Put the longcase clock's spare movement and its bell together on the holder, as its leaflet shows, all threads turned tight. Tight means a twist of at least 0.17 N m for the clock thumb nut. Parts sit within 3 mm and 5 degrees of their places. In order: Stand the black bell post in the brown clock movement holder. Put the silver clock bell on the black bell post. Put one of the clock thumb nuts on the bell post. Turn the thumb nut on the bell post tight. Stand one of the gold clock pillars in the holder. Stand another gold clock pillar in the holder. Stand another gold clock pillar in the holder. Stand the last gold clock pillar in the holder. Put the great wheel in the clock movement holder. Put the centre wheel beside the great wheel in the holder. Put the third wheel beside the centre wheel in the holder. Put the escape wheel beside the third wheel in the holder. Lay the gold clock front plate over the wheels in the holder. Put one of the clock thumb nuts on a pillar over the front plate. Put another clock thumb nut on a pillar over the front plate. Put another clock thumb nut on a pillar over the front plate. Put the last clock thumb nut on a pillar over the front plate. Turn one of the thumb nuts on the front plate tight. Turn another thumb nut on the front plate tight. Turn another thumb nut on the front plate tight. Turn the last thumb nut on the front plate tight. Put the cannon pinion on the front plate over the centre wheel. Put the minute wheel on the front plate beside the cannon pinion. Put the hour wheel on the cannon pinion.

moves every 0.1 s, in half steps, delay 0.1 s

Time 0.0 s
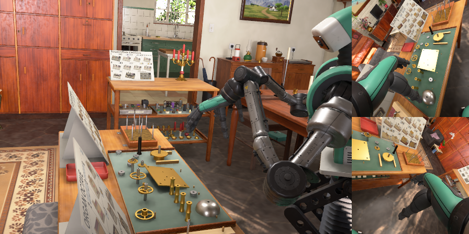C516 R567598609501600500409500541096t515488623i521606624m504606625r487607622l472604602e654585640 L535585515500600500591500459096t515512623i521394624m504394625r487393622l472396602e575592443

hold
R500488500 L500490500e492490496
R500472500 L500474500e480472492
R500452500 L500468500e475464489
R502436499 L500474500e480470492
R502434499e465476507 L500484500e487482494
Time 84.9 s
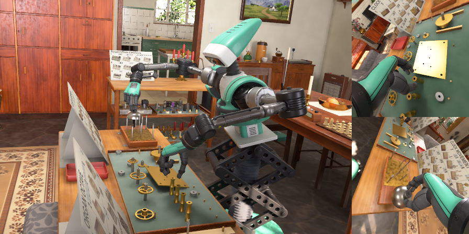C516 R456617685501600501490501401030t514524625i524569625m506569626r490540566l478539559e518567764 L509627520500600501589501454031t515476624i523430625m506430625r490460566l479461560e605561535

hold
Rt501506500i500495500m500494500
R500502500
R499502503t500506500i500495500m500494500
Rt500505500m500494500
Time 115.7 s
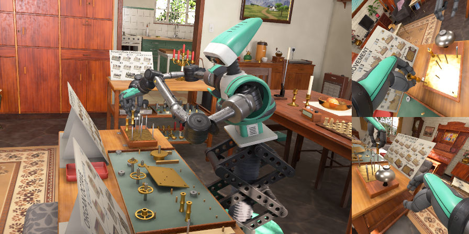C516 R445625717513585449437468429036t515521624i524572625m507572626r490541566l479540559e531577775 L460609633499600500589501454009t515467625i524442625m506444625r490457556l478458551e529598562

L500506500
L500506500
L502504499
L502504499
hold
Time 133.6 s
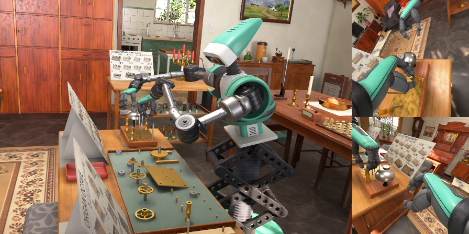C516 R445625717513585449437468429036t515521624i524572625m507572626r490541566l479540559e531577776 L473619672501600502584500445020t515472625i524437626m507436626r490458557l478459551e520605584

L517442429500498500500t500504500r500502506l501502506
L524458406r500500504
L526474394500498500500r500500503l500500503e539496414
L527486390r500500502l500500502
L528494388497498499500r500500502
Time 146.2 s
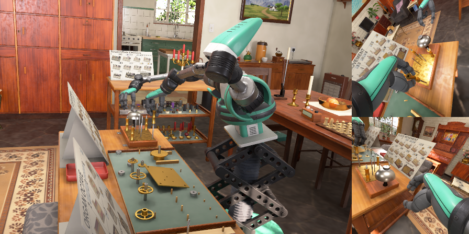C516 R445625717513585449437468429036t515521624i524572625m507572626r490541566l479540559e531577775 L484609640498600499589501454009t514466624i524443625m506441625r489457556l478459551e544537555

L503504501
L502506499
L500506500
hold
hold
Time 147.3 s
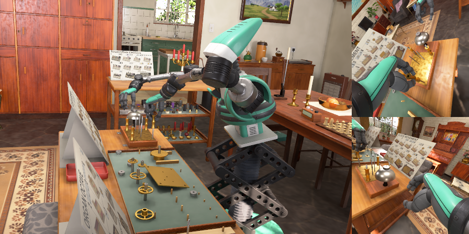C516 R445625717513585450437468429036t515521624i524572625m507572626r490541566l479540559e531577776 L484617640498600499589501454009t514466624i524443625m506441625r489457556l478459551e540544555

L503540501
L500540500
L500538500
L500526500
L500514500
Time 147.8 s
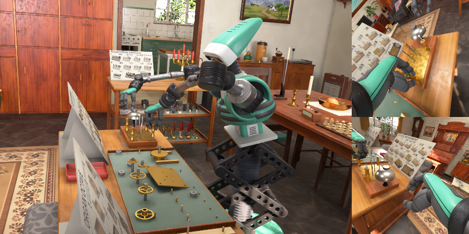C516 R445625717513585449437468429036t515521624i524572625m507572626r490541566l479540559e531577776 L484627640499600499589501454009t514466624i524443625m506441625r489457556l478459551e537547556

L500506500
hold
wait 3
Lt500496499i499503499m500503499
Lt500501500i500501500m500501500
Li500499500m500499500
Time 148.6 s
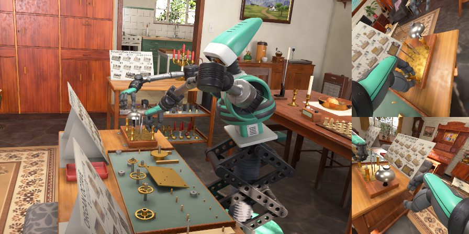C516 R445625717513585449437468429036t515521624i524572625m507572626r490541566l479540559e531577776 L484629640498600499589501454010t514467624i524442625m506441625r489457556l478459551e536548556

L502500499t500501500i500498500m500498500
Lt500501500i500497500m500497500
Lt500503500i500497500m500497500
Lt500506500i500491500m500493500r500502503l500501501
Li500493500r501503504l501502505
Lt501503500r500502506l500501504
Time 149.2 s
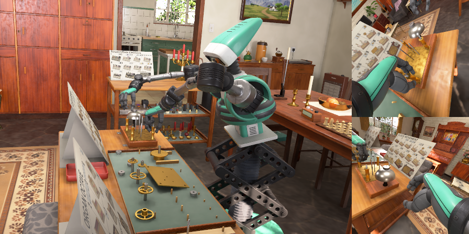C516 R445625717513585449437468429036t515521624i524572625m507572626r490541566l479540559e531577776 L484629640498600499589501454020t514471624i524437626m506436626r489458557l478459551e536548556

Lr500500505l501500502
L500484500r500500504l500500502
L501456497
L504432486500502500500m501500500r500500502e536478480
L508418468500508500500r500500502l501500502e555484463
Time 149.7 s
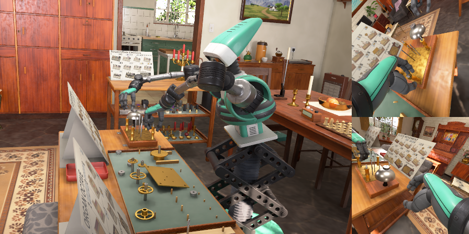C516 R445625717513585449437468429036t515521624i524572625m507572626r490541566l479540559e531577776 L484625640498600499589501454027t515474624i524432626m506432626r490460564l478460557e538546555

L512430441499516498500e570502445
L517456417499522498500e584528430
L521490398501526497500l500500501
L523514389501528497500
L523528389499528498500
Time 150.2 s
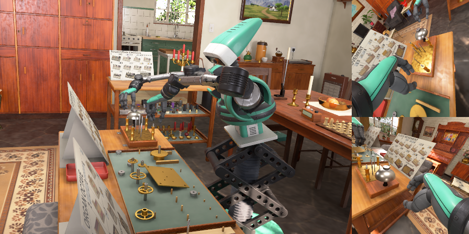C516 R445625717513585449437468429036t515521624i524572625m507572626r490541566l479540559e531578776 L488612624499600500581501441027t515474624i524432626m507432626r490460566l479460559e557550541

L523538391499528496500
L521544405499526496500
L516546421497520499500
L512544446497514499500
L508538472
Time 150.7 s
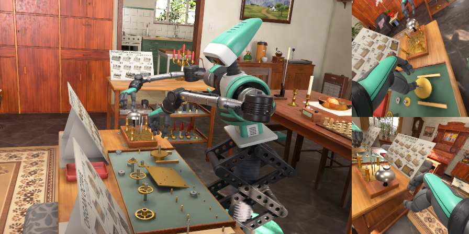C516 R445625717513585449437468429036t515521624i524572625m507572626r490541566l479540559e531578776 L494622598500600501565501424027t515474624i524432626m507432626r490460566l478460559e578569531

L503528491
hold
L500504500
hold
hold
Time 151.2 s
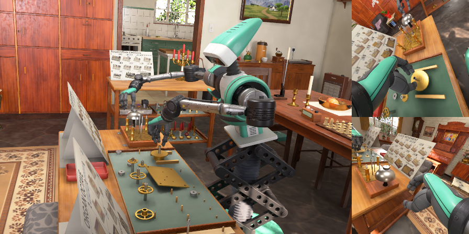C516 R445625717513585449437468429036t515521624i524572625m507572626r490541566l479540559e531578776 L494627596501600500563500423027t515474624i524432626m507432626r490460566l478460559e578570531

hold
L501514502
L499528503
L500534500
L500528500
L500522500
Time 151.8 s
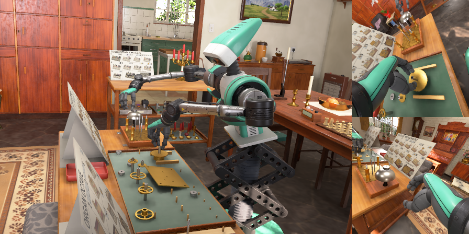C516 R445625717513585449437468429036t515521624i524572625m507572626r490541566l479540559e531578776 L494631596501600500563500423027t515474624i524432626m507432626r490460566l478460559e577570531

L500516500
L502510499
hold
hold
hold
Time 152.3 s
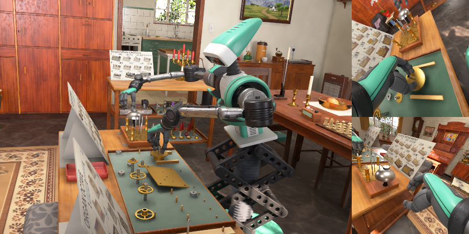C516 R445625717513585449437468429036t515521624i524572625m507572626r490541566l479540559e531578776 L494635596501600500563500423027t515474624i524432626m507432626r490460566l478460559e577570531

Lt500496500i500506500m500506500
hold
Lt500496500i499506499m500506499
Lt500496500i499506499m500506499
Li500505500m500506500
Lt500497500
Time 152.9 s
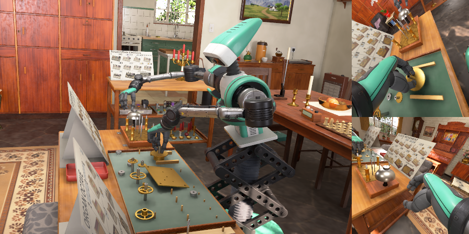C516 R445625717513585449437468429036t515521624i524572625m507572626r490541566l479540559e531578776 L494635596501600500563500423013t515469624i523441625m507441625r490460566l478460559e577570531

Lt500496500i500504500m500505500
Lt500496500i500505500m500506500
Lt500496500i500505500m500506500
L500500500t500496500i500502500m499500499
Lt500494498i499503498m499504497r500500499
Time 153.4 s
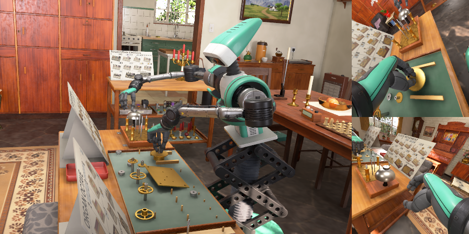C516 R445625717513585449437468429036t515521624i524572625m507572626r490541566l479540559e531578776 L494635596501600500563500423003t515465625i524446626m506446626r490460566l478460559e577570531

Lt501488496i498505498m499506497r500500497l501500498
Li498505498
Lt501489496i498506498m500506497r500500497l501500497
L500494500m500506497r500500497
L500486500r500500497l500500498
L499476503t500489496r500500497l500500498
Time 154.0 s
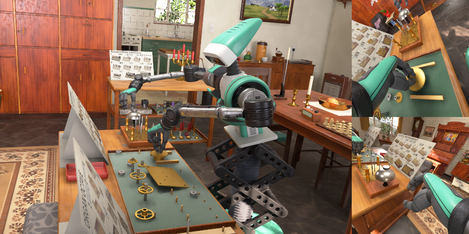C516 R445625717513585449437468429036t515521624i524572625m507572626r490541566l479540559e531578776 L494635596501600500563500423001t516463624i523446626m507447625r490460562l479460556e577570531

L498466507t500487496i499508497m499507497r500500497l500499498
L494458515500498500500t500486495l500499498
L488454527500494500500t501484494i498509496m499508496r500499498l500499498
L479452545500490500500r500499498l500499498e461468509
L468448563500486500500i498508497m499509495e442456517
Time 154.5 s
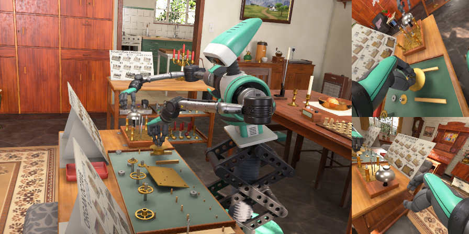C516 R445625717513585450437468429036t515521624i524572625m507572626r490541566l479540559e531578776 L492626600501600500566500425000t515462624i524448625m506447626r490460558l478459552e573565532

L460446578500482500500r500499499l500499499
L456448590500478500500
L454450597501478502500
L454454597501478502500t500485495r499499499
L455458595501478502500
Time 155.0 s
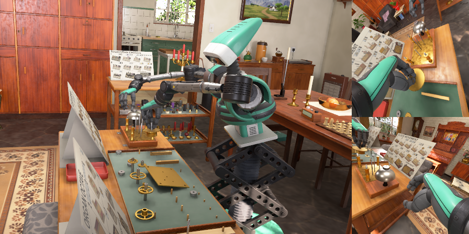C516 R445625717513585450437468429036t515521624i524572625m507572626r490541566l479540559e531577776 L482615618501600500576499436000t516462623i524449625m505448626r490459557l478458551e556551541

L455462593501478502500e428452576
L459470585501480502500e433480566
L464482571501482502500e441506551
L476494548501486502500e457514535
L485508526e473516519
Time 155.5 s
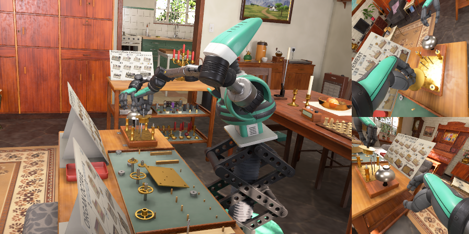C516 R445625717513585449437468429036t515521624i524572625m507572626r490541566l479540559e531578776 L470608642501600499587499451000t516461624i524449625m505447626r490458556l478458551e535543560

L493510511e487508511
L499506503500498500500
hold
hold
hold
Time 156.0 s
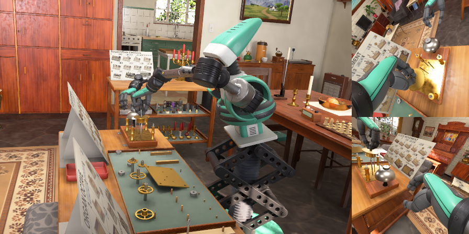C516 R445625717513585449437468429036t515521624i524572625m507572626r490541566l479540559e531578776 L469610645501600499589499454000t516461624i524449625m505447626r490458556l478458551e533544561

hold
L504500499506500504500t499486494m500510495r500499500
L506502498509500508500
L506500498506500506500
L502496499503500503500
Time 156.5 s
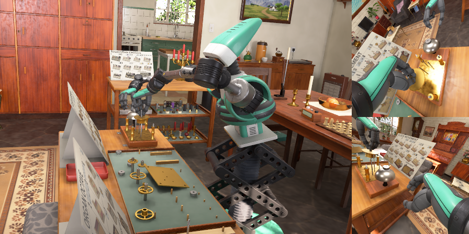C516 R445625717513585449437468429036t515521624i524572625m507572626r490541566l479540559e531578776 L469610645498600502589503454000t516461624i524449625m506447626r490457556l478458551e534545560

hold
hold
hold
L502496499501500504500
L503496501504500505500
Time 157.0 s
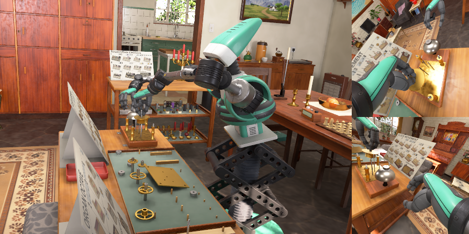C516 R445625717513585449437468429036t515521624i524572625m507572626r490541566l479540559e531578776 L469610645497600504589504454000t515461624i524449625m506447626r490457556l478458551e535545559

hold
L502496499501500502500
hold
hold
hold
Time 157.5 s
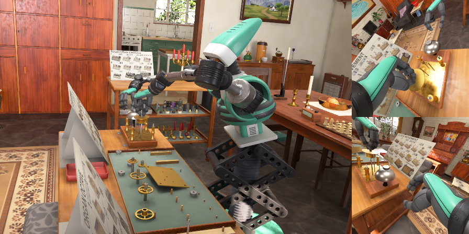C516 R445625717513585449437468429036t515521624i524572625m507572626r490541566l479540559e531578776 L469610645494600505588507454000t515461624i524449625m506447626r490457556l478458551e535545558

L502500499501500502500t498486495
L502502499501500504500
L503504497501500504500
L502502499
L502504499
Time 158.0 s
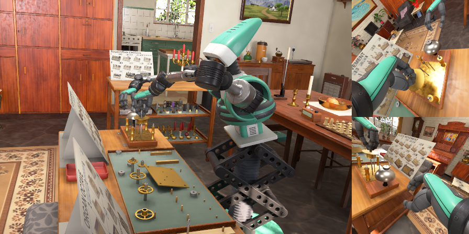C516 R445625717513585449437468429036t515521624i524572625m507572626r490541566l479540559e531578776 L470611644492600506588509454000t515462624i524449625m506447626r490457556l478458551e536546557

L501504502
L502504499
L502502499
L502500499
hold
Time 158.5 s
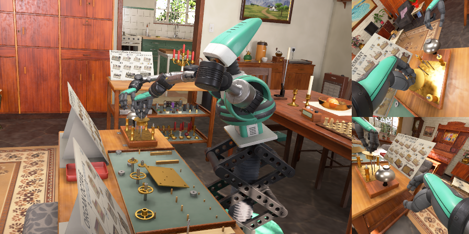C516 R445625717513585449437468429036t515521624i524572625m507572626r490541566l479540559e531578776 L470613644492600506588509454000t515462624i524449625m506447626r490457556l478458551e535547557

hold
L500514500
L502532499
L502542499
L500542500
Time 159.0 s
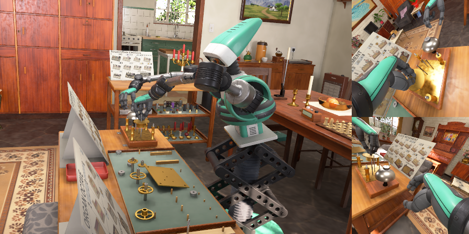C516 R445625717513585449437468429036t515521624i524572625m507572626r490541566l479540559e531578776 L470617644492600506588509454000t515462624i524449625m506447626r490457556l478458551e534548558

L500542500
L500540500
L500532500
L500520500
hold
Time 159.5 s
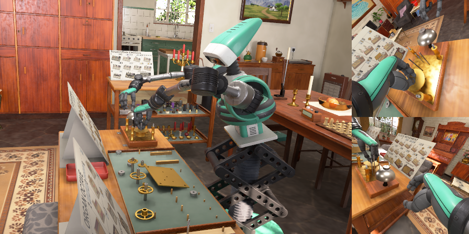C516 R445625717513585449437468429036t515521624i524572625m507572626r490541566l479540559e531578776 L470628645492600506588509454000t515462624i524449625m506447626r490457556l478458551e531553559

L501500497
hold
hold
L500498500
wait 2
L500500500t500492498i499503499m500505498
Lt500501500i500501500m500501500
L500498500i500499500m500499500
L501492497t500501500i500498500m500498500
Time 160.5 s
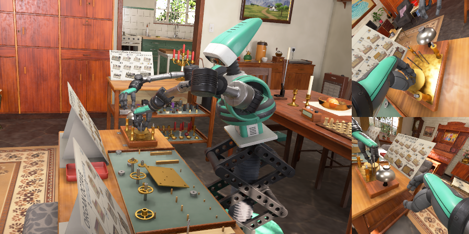C516 R445625717513585449437468429036t515521624i524572625m507572626r490541566l479540559e531578776 L470629645492600506588510454001t515464624i524449625m506446626r490457556l478458551e531553559

L501468497t500501500i500497500
L501442491t500502499m500498499e521478487
L504426467500498500500t500508500i501489500m500490499r500501502l501502502e539478470
L505424437499494498500t500511500i499486499m500487499r500502506l500501503
L507442411499492498500t500508501i499489500r500501505l501502505
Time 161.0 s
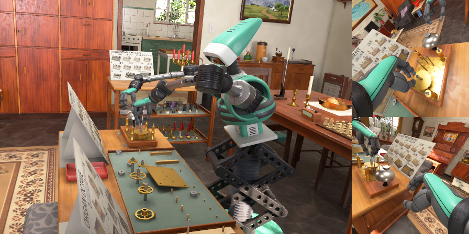C516 R445625717513585449437468429036t515521624i524572625m507572626r490541566l479540559e531578776 L470615638492600506589509456019t515471624i525437625m506436625r490459559l478459553e539548553

L506460397499492496500t500503500l500501504
L509482387499492496500r500500502
L508492384497492497500r500500502l500500502
L508504384497490497500r500500502
L508508384497490497500r500500502l501500502e567546459
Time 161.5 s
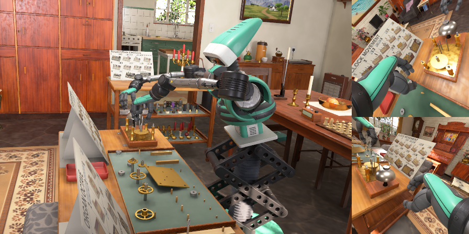C516 R445625717513585449437468429036t515521624i524572625m507572626r490541566l479540559e531578776 L472610613493600504592508462027t515474624i524432625m506432625r490459563l478460557e555551541

L508512384497492497500e566552464
L508514384496492495500r500501501
L509514386498490494500r500501501
L509512386499490496500
L509514386497490497500r500500501
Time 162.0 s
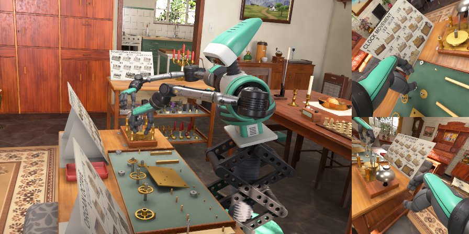C516 R445625717513585449437468429036t515521624i524572625m507572626r490541566l479540559e531578776 L474613583496600503595504469027t515474624i524432625m506432625r490460565l479460559e572563533

L509516386497490497500
L507516386497492497500
L507518386499492496500
L507520388497492497500
L507522394497492497500
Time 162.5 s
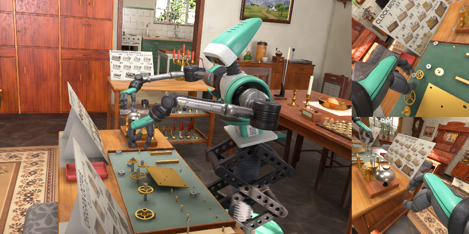C516 R445625717513585449437468429036t515521624i524572625m507572626r490541566l479540559e531578776 L477618550499600501597501477027t515474624i524432625m506432625r490460566l479460559e584573531

L507524411499492498500
L505526431499494498500
L503528459497496499500
L503528482
L501518496
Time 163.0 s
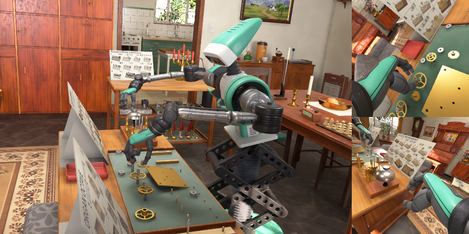C516 R445625717513585449437468429036t515521624i524572625m507572626r490541566l479540559e531578776 L478624535500600500598500481027t515474624i524432625m506432625r490460566l479460559e585574531

L500506500
hold
hold
L500500500
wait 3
L499510503
L499522503
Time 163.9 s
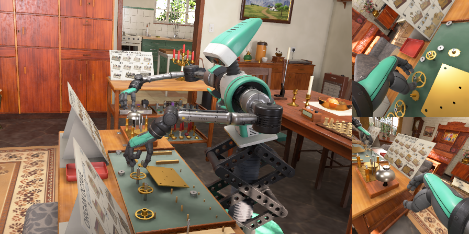C516 R445625717513585449437468429036t515521624i524572625m507572626r490541566l479540559e531578776 L478626535500600500598500482027t515474624i524432625m506432625r490460566l479460559e585575531

L499526503
L500520500
L500516500
L500514500
L500508500
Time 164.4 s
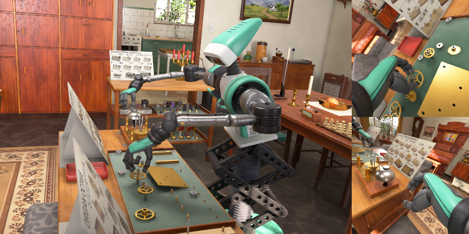C516 R445625717513585449437468429036t515521624i524572625m507572626r490541566l479540559e531578776 L477632535500600500598500482027t515474624i524432625m506432625r490460566l479460559e584574531

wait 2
Lt500498500i500502500m501502500
Lt500496500i500505500m501504500
Lt500496500m500504500
Lt500496500i500505500m500505500
Lt500497500i500505500m500505500
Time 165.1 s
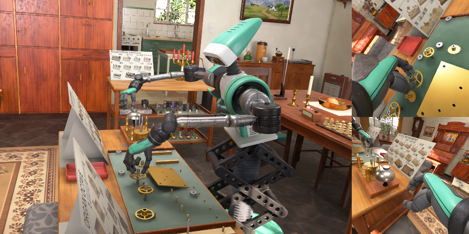C516 R445625717513585449437468429036t515521624i524572625m507572626r490541566l479540559e531578776 L477633535500600500598500482020t515471624i524436625m507435625r490460566l479460559e584574531

Lt500497500i500505500m500505500
Lt500496500i500505500m500505500
Li500505500m500505500
Lt500496500i500505500m500505500
Lt500496500i500505500m500505500
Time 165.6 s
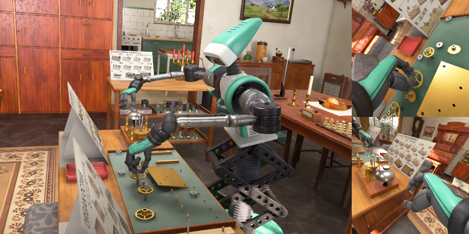C516 R445625717513585449437468429036t515521624i524572625m507572626r490541566l479540559e531578776 L477633535500600500598500482006t515465624i524444626m506444625r490460566l479460559e584574531

Lt499500500i500505500m500505500
Lt500496499i499502499m500501499r500500499
Lt501494498r500500497l500500498
L502494499t501491498i499503499m500503499
L502484499i499504499r500500497l500500497
